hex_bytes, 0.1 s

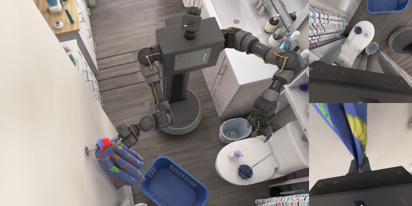R -254 1117 248, -83 -10 -55, 56 0 -83, 10. L 543 1373 375, 13 98 -16, -61 21 77, 110. Camera 2559, -3 92 38, 100 4 0

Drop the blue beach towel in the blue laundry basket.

6FA81C8037CF7C8803F3C800800800800800800000
